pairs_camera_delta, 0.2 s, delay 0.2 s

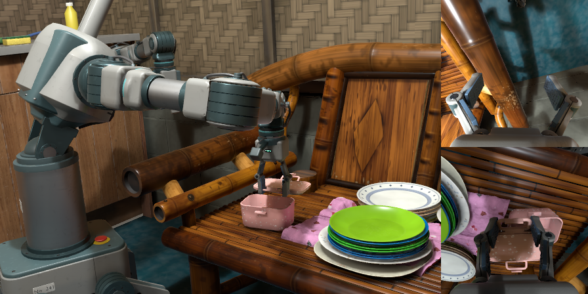R 136 108 1317, 7 96 26, -89 -6 45, 52. L -167 -115 1668, 7 97 25, -48 -19 86, 96. Base. Camera 577, -7 -97 -25

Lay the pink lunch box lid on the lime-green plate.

R: position x=+70 y=+4 z=-59 rotation rx=-0.1 ry=+0.1 rz=-0.2 grip=-8 | L: position x=+0 y=+0 z=+0
